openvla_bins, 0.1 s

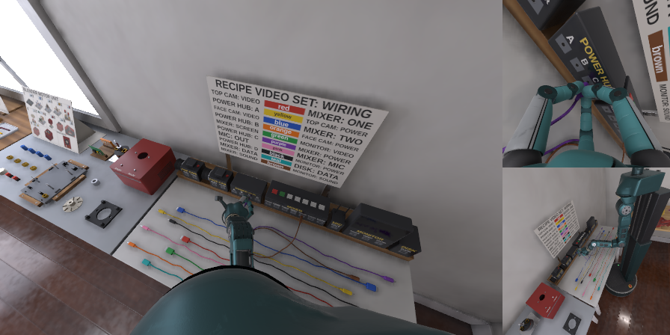R -20 146 815, 33 -30 89, 90 -19 -40, 2, tips 0 -13 152, 1 1 146, -11 7 152. Base. Head -18 50. Camera 794, 0 -65 -76

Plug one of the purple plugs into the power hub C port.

129 127 129 128 128 128 2 128 130 127 126 127 126 130 127 126 128 128 128 128 128
